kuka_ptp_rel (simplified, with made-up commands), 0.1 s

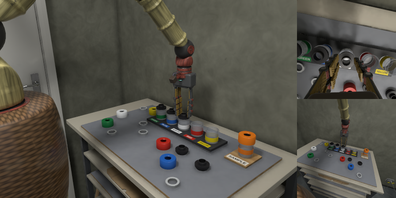R joints 4 47 27 64 0 41 -15, 736 -44 960, 1 0 -100, 21 -98 1, 43. Torso joints 412. Base. Camera -14 -751 1360, 58 75 -31, 78 -62 -3

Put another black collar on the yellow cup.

PTP_REL {A1 0.09, A2 -1.19, A3 0.02, A4 0.75, A5 0.01, A6 0.40, A7 -0.10}
